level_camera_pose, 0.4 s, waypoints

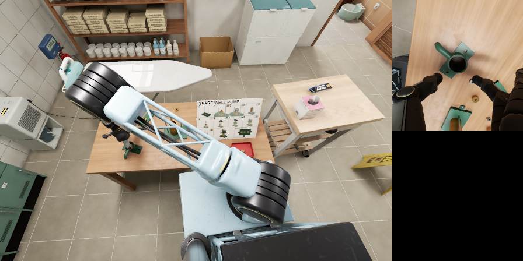R -434 975 476, 0 100 3, -36 -3 93, 68, tips 0 -47 176, 30 124 157, 0 44 178, -30 124 157. Base. Camera 1882, 0 87 49, 100 0 0
R391744369500600503464497593068t500500500i500500500m500500500r500500500 B500500500

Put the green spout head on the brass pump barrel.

R387748367499600503463497593069r500499501
